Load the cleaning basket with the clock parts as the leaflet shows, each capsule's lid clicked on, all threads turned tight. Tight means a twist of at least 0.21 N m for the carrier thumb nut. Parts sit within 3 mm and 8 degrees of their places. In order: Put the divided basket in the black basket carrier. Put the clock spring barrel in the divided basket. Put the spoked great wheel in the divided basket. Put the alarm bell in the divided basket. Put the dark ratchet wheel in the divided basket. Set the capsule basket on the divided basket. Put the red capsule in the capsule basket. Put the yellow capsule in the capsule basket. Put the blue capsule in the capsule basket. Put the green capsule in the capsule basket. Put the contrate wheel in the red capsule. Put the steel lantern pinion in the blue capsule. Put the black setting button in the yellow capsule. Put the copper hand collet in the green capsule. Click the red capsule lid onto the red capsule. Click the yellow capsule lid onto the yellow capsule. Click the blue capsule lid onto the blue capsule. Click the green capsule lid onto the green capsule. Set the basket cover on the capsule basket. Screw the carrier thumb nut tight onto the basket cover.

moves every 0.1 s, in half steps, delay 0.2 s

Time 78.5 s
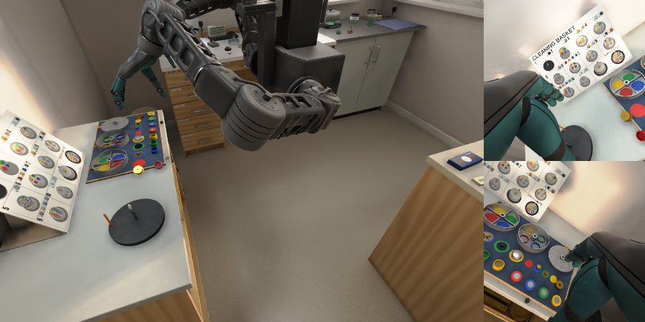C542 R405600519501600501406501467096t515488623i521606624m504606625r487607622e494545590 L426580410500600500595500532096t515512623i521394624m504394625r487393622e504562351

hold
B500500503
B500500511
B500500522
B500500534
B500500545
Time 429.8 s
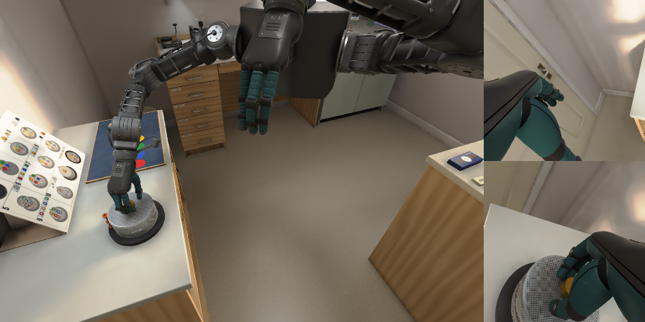C542 R410645368500600499482499402036t516524625i524572626m508578627r490540566e402592482 L506552343500600500540500592096t515512623i521394624m504394625r487393622e602535360

R516500473m500499500
R547500497
R536502512
hold
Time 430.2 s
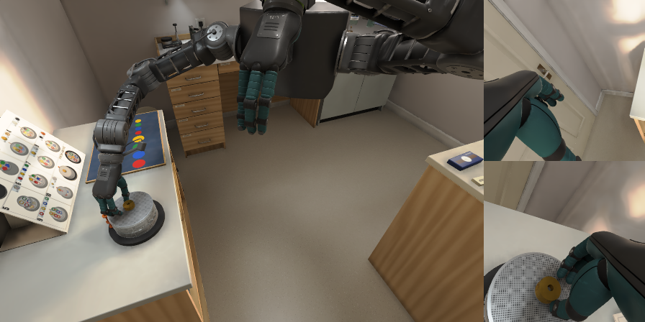C542 R405645364499600499481499402033t514522625i524571626m506570625r490540566e401592479 L506552342500600500540500592096t515512623i521394624m504394625r487393622e602535360

hold
hold
Rt500506500i500495500m500494500
hold
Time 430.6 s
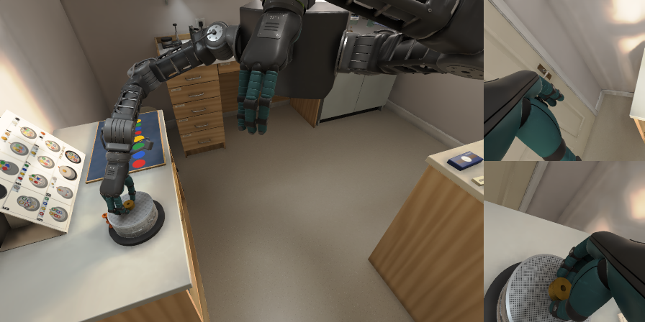C542 R408645365499600499481499402033t515522625i524570625m506570626r490540566e402592480 L506552343500600500540500592096t515512623i521394624m504394625r487393622e602535360

Rt500506500i500494500m500494500
Rt501507498i500497499m500497498
Rt502520494i499491497m499491496r500500497
Rt503532488i498486495m499486493
Rt504534486i497483494m499484493r500500497
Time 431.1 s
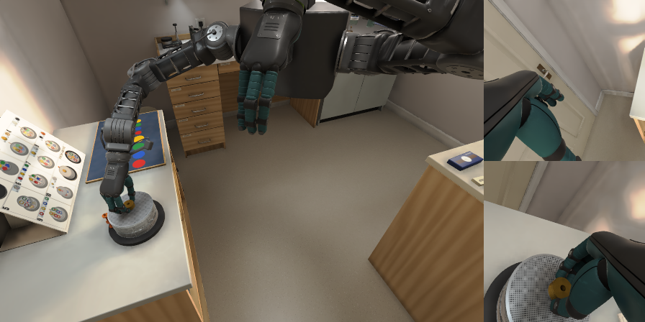C542 R408645365499600499481499402026t515526625i524567626m506566625r490540566e402592480 L506552343500600500540500592096t515512623i521394624m504394625r487393622e602535360

Rr500500497
Rr500500497
Rr500500497
Ri498483494r500500497
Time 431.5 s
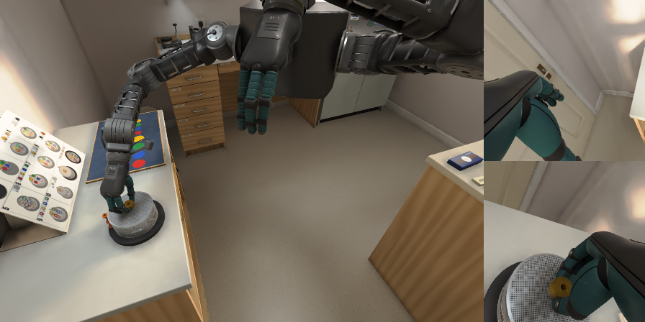C542 R408646366499600499481499402023t514528624i523566625m506565625r490541562e402592480 L506552343500600500540500592096t515512623i521394624m504394625r487393622e602535360

hold
R500498498500504500500r500501497
R500498498500522500500
R500498498500540500500
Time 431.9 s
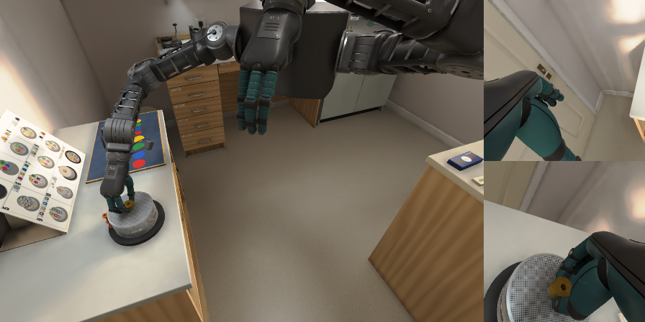C542 R408646366499600499481499402023t514528624i524566625m505565625r490541558e402592480 L506552343500600500540500592096t515512623i521394624m504394625r487393622e602535360

R500498498500550500500t506533487r500501499
R500498498500552500500
R498498499500554500500
R498500499500552500500t512533487m500483493r499501500
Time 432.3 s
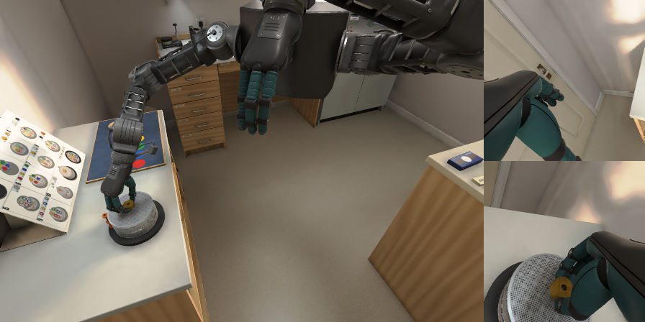C542 R409646365500600500454499411022t510528624i525565625m505566625r490542556e402594478 L506552343500600500540500592096t515512623i521394624m504394625r487393622e602535360

R498498500500538500500
R498498500500524500500t514533487
R496500501500518502500
R496500501500518502500t515533486
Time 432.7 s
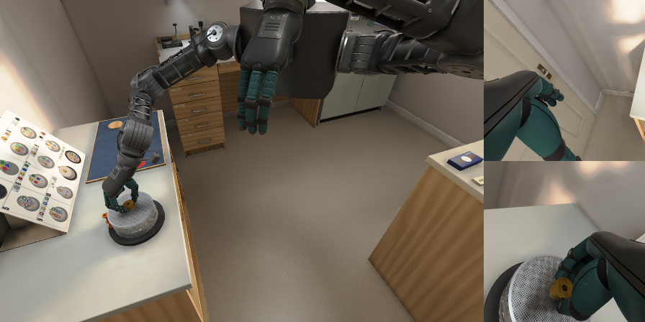C542 R409645365500600499429499429022t509528624i525564625m506566625r489543556e405598473 L506552343500600500540500592096t515512623i521394624m504394625r487393622e602535360

R496500501500518500500
R496500501500518500500
R496500501502516500500t515534486i496485495
R498500500500494500500
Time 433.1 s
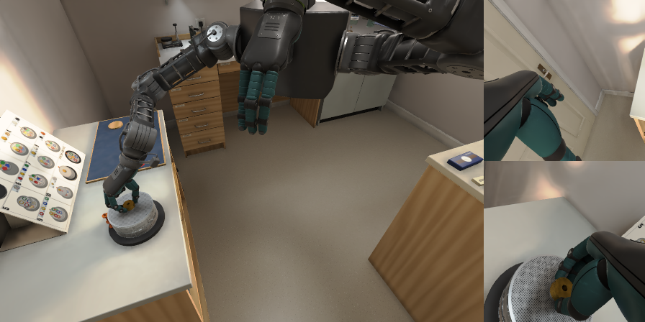C542 R409645365499600499421499438022t510528624i525564625m507566625r489543556e406600471 L506552343500600500540500592096t515512623i521394624m504394625r487393622e602535360

hold
hold
hold
hold
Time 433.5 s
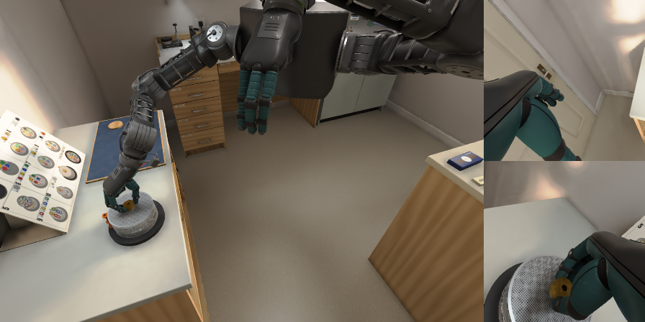C542 R409645365499600499422499437022t513528624i524564625m506566625r489543556e406600471 L506552343500600500540500592096t515512623i521394624m504394625r487393622e602535360

Rt507518495i498492498m499491497
Rt499500500i500499500m500499500
Rt500498500i500502500m500502500
Rt501496500i500504500m500504500
Rt502492500i500510500m500510500r500499502
Rt502492500i499510500m500507500r501498506
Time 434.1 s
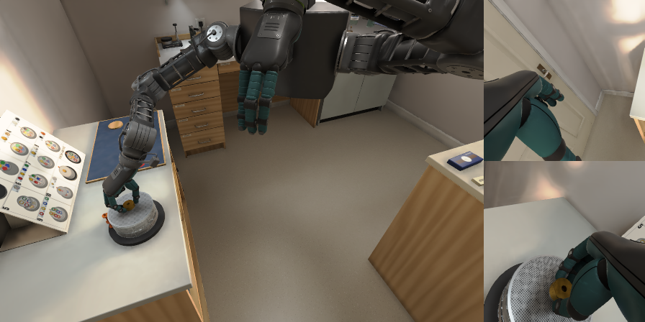C542 R409645365499600499422499437026t512525625i524566625m506567626r489543556e406600471 L506552343500600500540500592096t515512623i521394624m504394625r487393622e602535360

R502500500t501496500i499505500m500503500r501497507
Rt501500500r500498506
R502488500t500502500i500499500r500499504
R500470500
